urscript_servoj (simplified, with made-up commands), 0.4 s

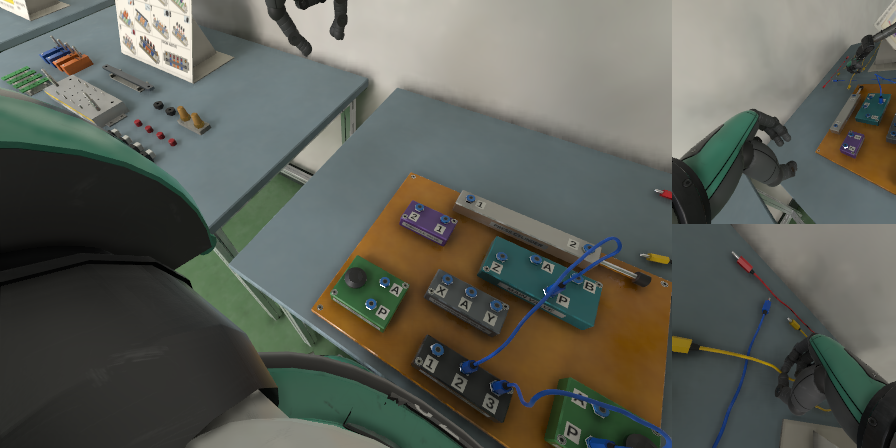R joints 68 50 -77 65 43 -50 40, 633 -423 817, -5 -21 -98, 98 -22 0, 0, tips 18 39 107, 19 53 108, 6 44 64, -10 41 57, -22 41 52. L joints 40 111 -28 117 139 -44 -27, 430 312 1135, 12 -28 -95, -81 52 -25, 31, tips 15 -24 124, 24 -70 125, 6 -70 125, -10 -40 66, -21 -39 60. Torso joints 275. Base. Head 35 52. Camera 100 43 1316, 43 35 -83, 57 -82 -5
right: servoj([1.1795, 0.8741, -1.3476, 1.1398, 0.7535, -0.8708, 0.7023])
right: rq_move(255)
right: set_thumb([0.018, 0.039, 0.107])
right: set_index([0.019, 0.053, 0.108])
right: set_middle([0.006, 0.044, 0.064])
right: set_ring([-0.010, 0.041, 0.057])
right: set_little([-0.022, 0.041, 0.052])
left: servoj([0.6963, 1.9294, -0.4823, 2.0457, 2.4244, -0.7743, -0.4715])
left: rq_move(172)
left: set_thumb([0.015, -0.024, 0.124])
left: set_index([0.024, -0.070, 0.125])
left: set_middle([0.006, -0.070, 0.125])
left: set_ring([-0.010, -0.040, 0.066])
left: set_little([-0.021, -0.039, 0.060])
set_torso([0.275])
set_base([0.000, 0.000, 0.0000])
set_head([0.6126, 0.9091])

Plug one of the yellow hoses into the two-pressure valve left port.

right: servoj([1.2651, 0.9701, -1.2770, 1.2759, 0.8879, -0.9784, 0.5307])
right: set_thumb([0.018, 0.043, 0.104])
right: set_index([0.020, 0.050, 0.106])
right: set_middle([0.006, 0.045, 0.066])
right: set_ring([-0.010, 0.042, 0.059])
right: set_little([-0.021, 0.040, 0.053])
left: servoj([0.6974, 1.9302, -0.4840, 2.0465, 2.4250, -0.7736, -0.4723])
left: set_middle([0.006, -0.071, 0.125])
set_head([0.6102, 0.9071])
